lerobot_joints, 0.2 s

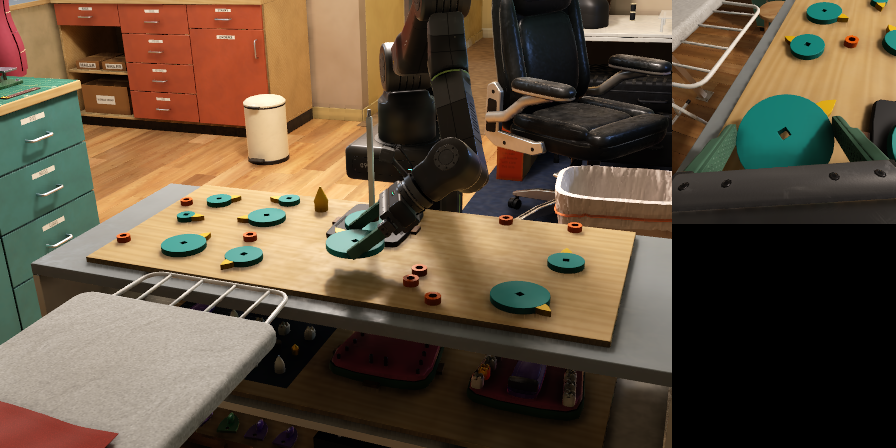R joints -30 67 70 -57 69 -47, 686 115 76, 28 -74 -61, -93 -36 0, 106. Torso joints 498. Base. Camera 1922 642 662, -84 -38 -38, -40 92 -5
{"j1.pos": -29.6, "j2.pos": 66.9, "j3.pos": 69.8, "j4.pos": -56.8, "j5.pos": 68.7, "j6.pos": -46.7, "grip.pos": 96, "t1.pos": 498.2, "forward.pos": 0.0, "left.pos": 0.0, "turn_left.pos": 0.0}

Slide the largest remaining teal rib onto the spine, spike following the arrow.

{"j1.pos": -29.0, "j2.pos": 60.9, "j3.pos": 71.5, "j4.pos": -52.6, "j5.pos": 74.5, "j6.pos": -47.5, "grip.pos": 87, "t1.pos": 498.2, "forward.pos": 0.0, "left.pos": 0.0, "turn_left.pos": 0.0}
